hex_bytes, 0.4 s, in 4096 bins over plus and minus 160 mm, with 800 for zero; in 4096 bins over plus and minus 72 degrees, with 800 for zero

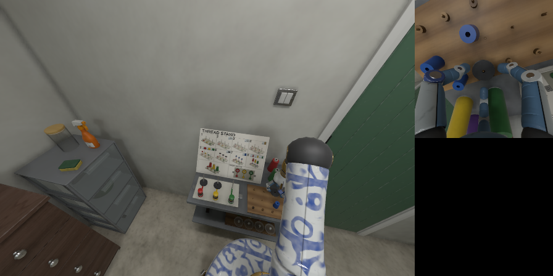R 395 738 412, -1 100 -1, -46 1 89, 58, tips 0 -37 146, 32 18 146, -32 19 147. Base. Camera 785, 0 65 76, 100 0 0

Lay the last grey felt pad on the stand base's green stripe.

7FD7F98F6800800800977800800800800800800800800800800800800
